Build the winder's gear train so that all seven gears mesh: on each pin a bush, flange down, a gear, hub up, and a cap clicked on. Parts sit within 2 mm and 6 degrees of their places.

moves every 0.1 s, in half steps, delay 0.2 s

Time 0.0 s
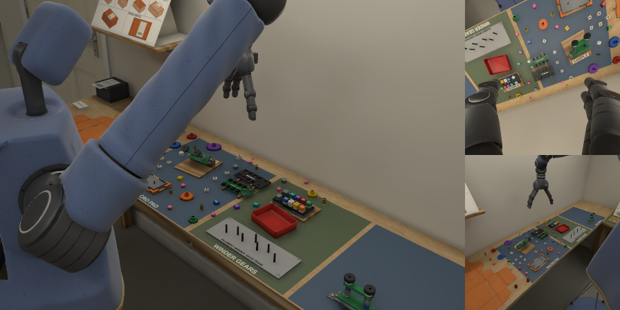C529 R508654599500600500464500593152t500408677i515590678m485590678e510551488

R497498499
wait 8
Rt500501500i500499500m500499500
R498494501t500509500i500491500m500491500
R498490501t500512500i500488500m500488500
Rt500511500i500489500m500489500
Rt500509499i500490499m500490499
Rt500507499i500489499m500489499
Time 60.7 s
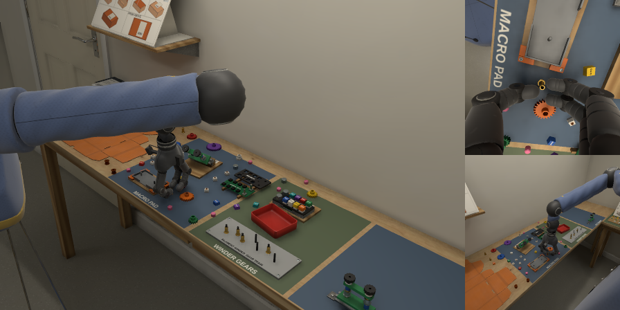C529 R453729585504600507553492584008t500484658i515515660m485515660e491604488

Rt500504500i500495500m500495500
Rt500499500i500499500m500498500
Rt500501498i500498498m500500499
Rm500500499
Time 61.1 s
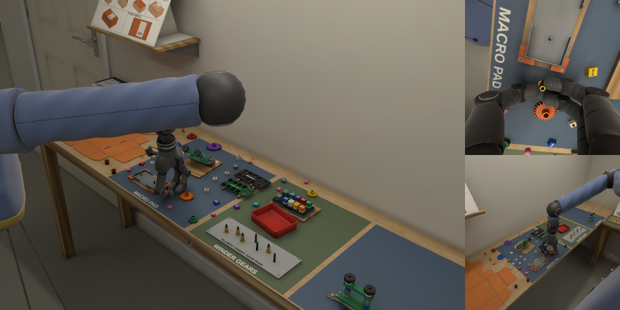C529 R453729585504600507553492584001t500487659i515511661m485509660e491604488

R498496501t500503498i500497498m500499499
R498488501i500497499
R498478501e499486494
R496482502e501488493
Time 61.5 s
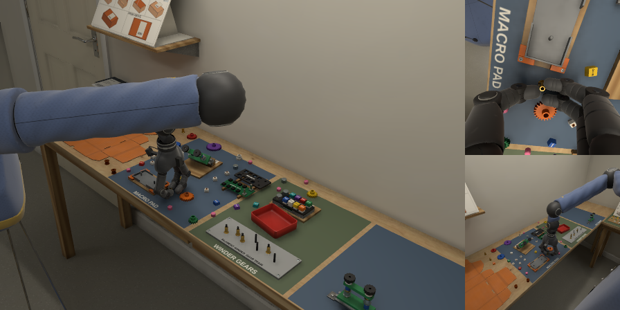C529 R453729585504600507553492584002t500486658i515511660m485509659e491604488

Rt500502499e500494496
hold
R498498501
R500494500
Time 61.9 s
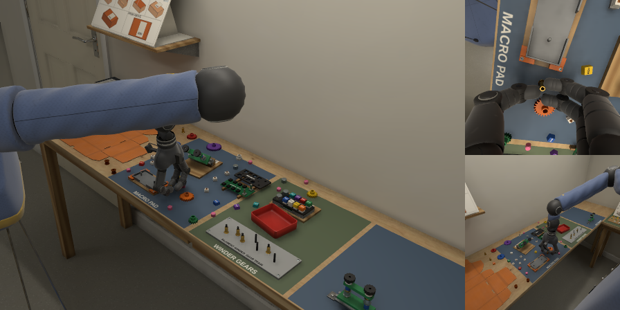C529 R453726585505600507553492584001t500486658i515511660m485508659e491601488

R505482493500502500500
R515468481
R534464461499504498500
R554466442496504497500
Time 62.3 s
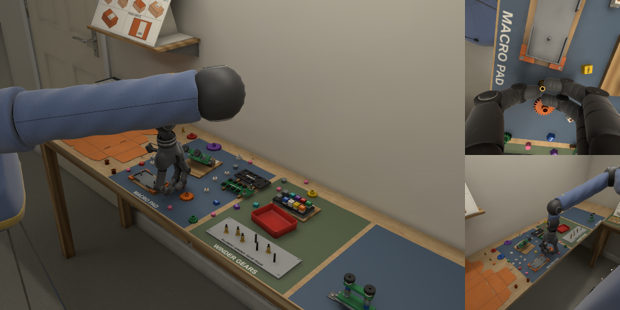C529 R454723583504600507554492584001t500486658i515511660m485508659e491599485

R568470426496504497500e495482409
R579474416497504499500e489480398
R583478411497506499500e486486391
R584482409e481494391
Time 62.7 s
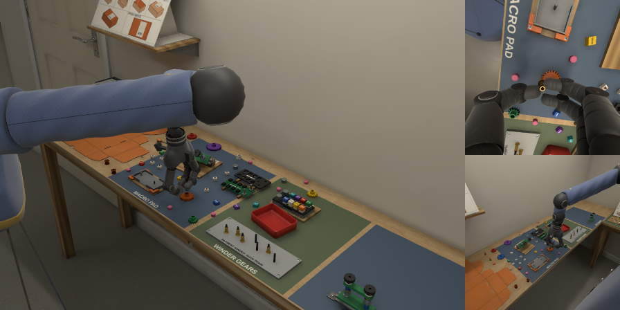C529 R466718570506600506556492583001t500486658i515511660m485508659e490594466

R584482409496504497500e479498396
R584484409496504497500e478502406
R584490409496504497500e476502411
R584490409496504497500e474500417
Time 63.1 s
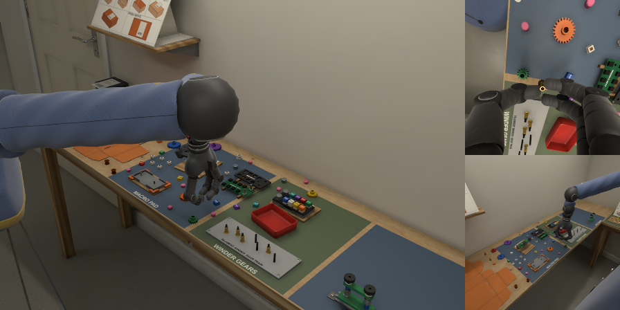C529 R484714551507600504558493581001t500486658i515511660m485508659e485593444

R584490409496504497500e473506419
R583492407496504497500e473512424
R586494408496506497500e474508435
R586496408e475508441
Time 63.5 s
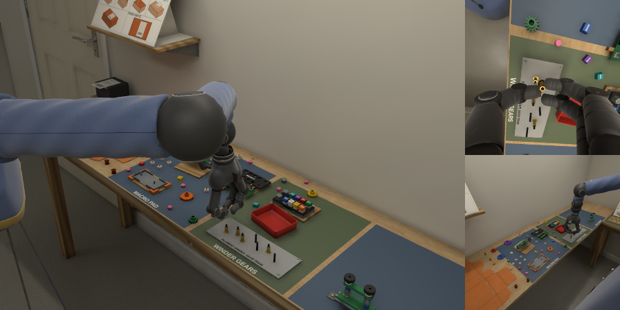C529 R503713531507600502561494579001t500486658i515511660m485508659e479594426

R583500411496504497500e478508451
R578504414496504497500e480512456
R568506426498506496500e484516463
R555510439e488516472
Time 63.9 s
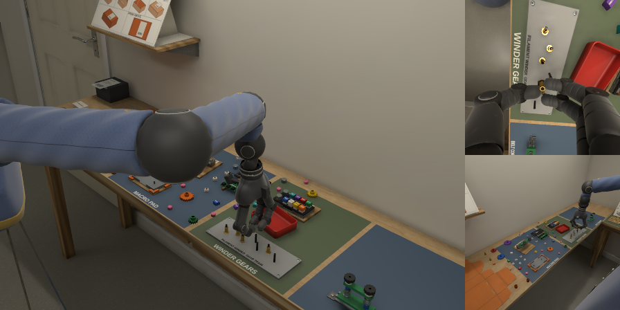C529 R521713512508600501563495577001t500486658i515511660m485508659e474595415

R532520462499504498500e496516488
R513526482
R503518496
hold
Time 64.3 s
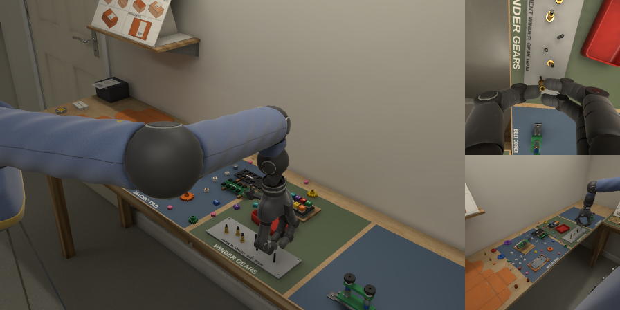C529 R532717500508600500566494575001t500486658i515511660m485508659e473598411

hold
hold
R498496501
hold
